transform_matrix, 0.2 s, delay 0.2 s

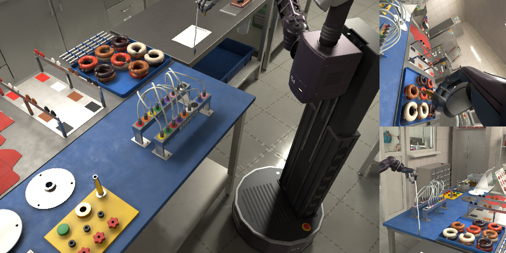R 366 -449 383, 31 -34 -89, 95 12 28, 11, tips 13 26 104, 20 49 105, 6 49 104, -8 36 47, -18 35 43. Base. Camera 758 843 1077, -17 -66 -73, -97 25 0
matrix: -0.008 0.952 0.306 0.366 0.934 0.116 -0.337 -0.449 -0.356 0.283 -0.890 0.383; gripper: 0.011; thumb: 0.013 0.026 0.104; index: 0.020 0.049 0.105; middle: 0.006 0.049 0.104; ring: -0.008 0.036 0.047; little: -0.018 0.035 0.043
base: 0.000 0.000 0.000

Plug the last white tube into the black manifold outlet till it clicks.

matrix: 0.027 0.894 0.447 0.402 0.678 0.312 -0.665 -0.461 -0.734 0.321 -0.598 0.374; gripper: 0.000; thumb: 0.016 0.043 0.098; index: 0.018 0.039 0.102; middle: 0.005 0.042 0.101; ring: -0.009 0.036 0.047; little: -0.018 0.034 0.043
